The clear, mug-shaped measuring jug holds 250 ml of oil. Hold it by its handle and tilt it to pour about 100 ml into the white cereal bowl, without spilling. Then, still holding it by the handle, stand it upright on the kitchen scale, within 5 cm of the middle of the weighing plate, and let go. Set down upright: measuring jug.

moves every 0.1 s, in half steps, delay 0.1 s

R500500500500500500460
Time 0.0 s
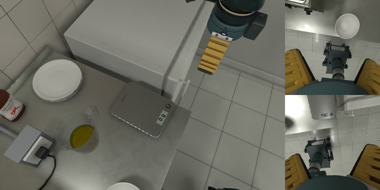C563 R541584321500600500543500590087e612519280 L484591216500600500543500590087e546522162

R496504499501500502460
R489512497502500506460
R477526492505500509460
R465542487508500514460
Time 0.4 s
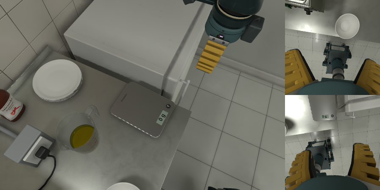C563 R539586321497600501544500590055e612519280 L484591216500600500543500590087e546522162

R452556485510500522472
R441568482512500526500
R436574479514500527500
R433576478515500531500
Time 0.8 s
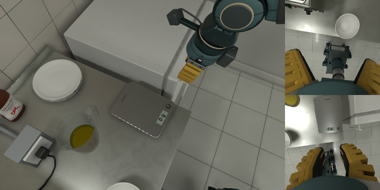C563 R528599318482598508543500590023e609520280 L484591216500600500543500590087e546522162

R433578476515498531500
R433576478515498531500
R433578478515500531500
R433576478515500531500
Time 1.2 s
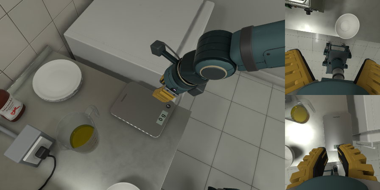C563 R514615313461590519543500590022e600524279 L484591216500600500543500590087e546522162

R431578478515500531500
R433576478513500530500
R433578476513500530500
R436572479515500529500
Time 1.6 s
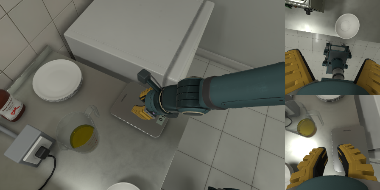C563 R501630308445579526543501590022e583532271 L484591216500600500543500590087e546521162

R443564481516500527500
R452550487513500523500
R464538490509500518500
R476528495505500511500
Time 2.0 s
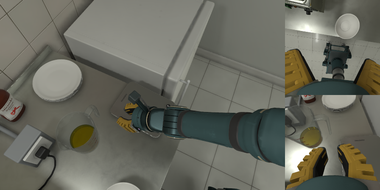C563 R488645304430564533543500591022e565546256 L484591216500600500543500590087e546522162

R486514496504500505500
hold
hold
hold
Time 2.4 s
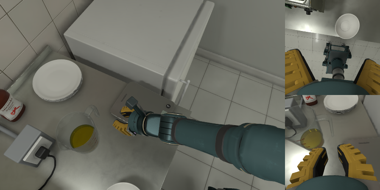C563 R486648303428560534543500591022e561552252 L484591216500600500543500590087e546522162

R498502501
R495504504501500504500
R489508505502500508500
R479514512506500513500
R468520518509500518500
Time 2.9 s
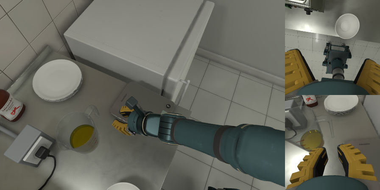C563 R485648304426558534542500591022e560554252 L484591216500600500543500590087e546522162

R462524519511502524500
R458526520514502525500
R456526521513500523500
R457522523510500522500
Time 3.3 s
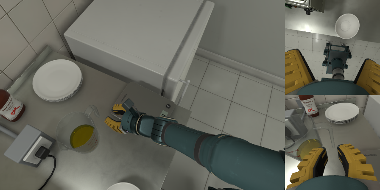C563 R477653308419543539543500590022e554567250 L484591216500600500543500590087e546522162

R457520523506500515500
R456518521505500509500
R460514520
R466510518
